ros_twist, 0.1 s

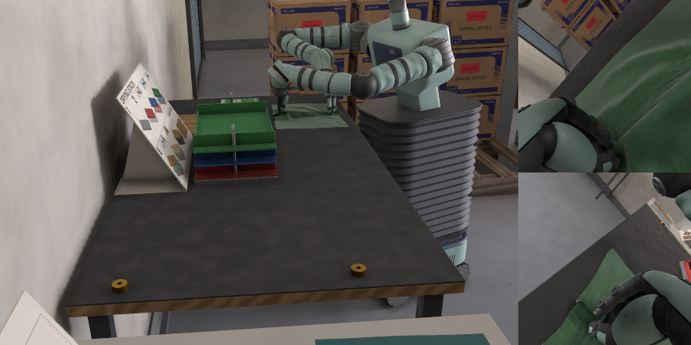R 395 10 832, 0 1 -100, 33 94 1, 0, tips 14 37 102, 18 49 104, 4 48 104. L 559 -55 832, 0 -1 -100, 33 94 -1, 0, tips 12 -34 103, 17 -45 104, 4 -47 104. Base. Camera 1392 1750 1444, -35 -85 -39, -92 39 -3

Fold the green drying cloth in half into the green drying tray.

right_twist: {linear: {x: 0.000, y: 0.000, z: 0.000}, angular: {x: 0.00, y: 0.00, z: 0.00}}
right_gripper: {position: 0.000}
right_thumb: {thumb_x: 0.000, thumb_y: 0.000, thumb_z: 0.000}
right_index: {index_x: 0.000, index_y: 0.000, index_z: 0.000}
right_middle: {middle_x: 0.000, middle_y: 0.000, middle_z: 0.000}
left_twist: {linear: {x: 0.000, y: 0.000, z: 0.000}, angular: {x: 0.00, y: 0.00, z: 0.00}}
left_gripper: {position: 0.000}
left_thumb: {thumb_x: 0.000, thumb_y: -0.011, thumb_z: -0.006}
left_index: {index_x: 0.000, index_y: 0.000, index_z: 0.000}
left_middle: {middle_x: 0.000, middle_y: 0.000, middle_z: 0.000}
cmd_vel: {linear: {x: 0.000, y: 0.000}, angular: {z: 0.00}}
